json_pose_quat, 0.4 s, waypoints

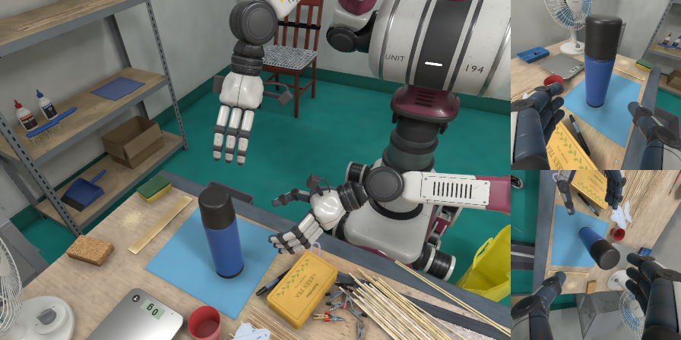R 586 -296 349, 37 -4 -93, 86 39 33, 91, tips 0 -55 145, 23 54 147, 0 54 146, -23 54 147. L 602 -189 181, 46 -77 -44, -86 -51 0, 97, tips 0 59 145, 23 -57 147, 0 -56 147, -23 -57 147. Camera 1009 40 749, -62 -43 -66, -51 86 -7
{"right": {"position": [0.586, -0.296, 0.349], "rotation": [0.170, 0.543, 0.817, 0.089], "gripper": 0.091, "thumb": [0.000, -0.055, 0.145], "index": [0.023, 0.054, 0.147], "middle": [0.000, 0.054, 0.146], "ring": [-0.023, 0.054, 0.147]}, "left": {"position": [0.602, -0.189, 0.181], "rotation": [0.262, 0.736, -0.420, 0.462], "gripper": 0.097, "thumb": [0.000, 0.059, 0.145], "index": [0.023, -0.057, 0.147], "middle": [0.000, -0.056, 0.147], "ring": [-0.023, -0.057, 0.147]}}

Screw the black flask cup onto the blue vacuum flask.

{"done": true}
